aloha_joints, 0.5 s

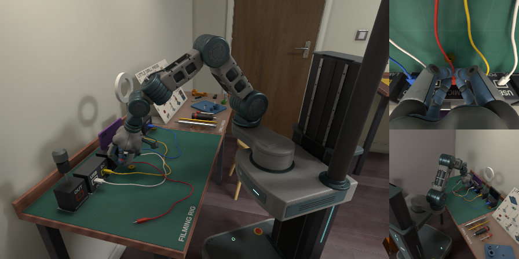R joints 83 -87 32 98 16 32 -18, 570 -207 843, 31 -21 -93, 94 23 26, 6, tips 0 -10 156, 8 0 156, 0 15 155, -17 0 156. Torso joints 522. Base. Camera 552 588 1361, -29 -84 -46, -95 32 0
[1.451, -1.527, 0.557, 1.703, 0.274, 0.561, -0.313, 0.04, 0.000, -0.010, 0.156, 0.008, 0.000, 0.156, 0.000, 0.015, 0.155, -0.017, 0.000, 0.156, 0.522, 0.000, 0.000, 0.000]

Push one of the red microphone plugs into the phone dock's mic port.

[1.446, -1.514, 0.566, 1.692, 0.271, 0.554, -0.317, 0.00, 0.000, 0.018, 0.135, -0.031, 0.000, 0.120, 0.000, -0.024, 0.124, 0.024, 0.000, 0.124, 0.522, 0.000, 0.000, 0.000]
